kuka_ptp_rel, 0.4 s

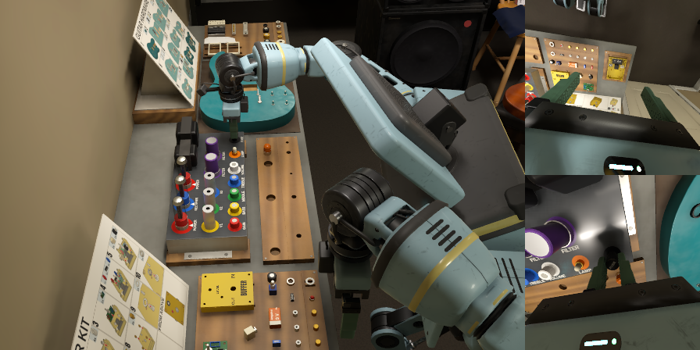R joints 127 61 -93 77 -88 92 13, 567 -474 85, 0 -1 -100, 5 -100 1, 21. L joints 34 130 38 117 144 -99 45, 315 295 361, 0 0 -100, 0 100 0, 110. Torso joints 335. Base. Camera 404 811 1081, 5 -74 -67, -100 -5 -2

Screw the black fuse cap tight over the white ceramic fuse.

R: PTP_REL {A1 -1.02, A2 -0.09, A3 1.61, A4 -0.28, A5 -0.46, A6 0.72, A7 47.16}
R: GRIP(15.2)
L: PTP_REL {A1 0.04, A2 0.01, A3 0.02, A4 -0.05, A5 0.03, A6 -0.05, A7 -0.01}
